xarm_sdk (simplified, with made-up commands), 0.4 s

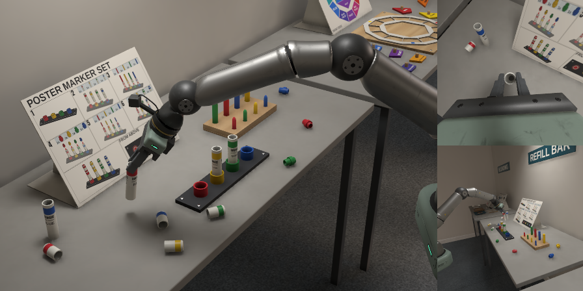R 834 24 928, 60 -2 -80, 4 -100 5, 24. Base. Camera 529 1259 1712, 7 -86 -51, -100 -7 -1
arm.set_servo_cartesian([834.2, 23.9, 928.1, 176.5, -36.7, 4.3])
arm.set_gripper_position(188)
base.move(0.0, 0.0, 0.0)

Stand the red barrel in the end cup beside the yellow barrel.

arm.set_servo_cartesian([878.4, 117.5, 936.8, 166.9, -48.2, 19.5])
arm.set_gripper_position(0)
base.move(-0.1, -0.1, 0.0)
